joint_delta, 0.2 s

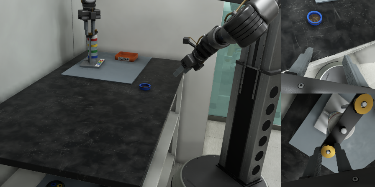R joints 75 56 -91 49 -75 3 -15, 515 -624 980, 0 0 -100, -99 -14 0, 27. L joints 59 9 -122 111 -9 -46 -104, 298 -92 895, 16 -63 -76, -97 -26 0, 62. Torso joints 900. Base. Camera 1145 935 1348, -49 -78 -39, -86 51 4

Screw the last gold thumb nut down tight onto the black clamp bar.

R498499505497498498767493 L499500500499501501499500 B500500500
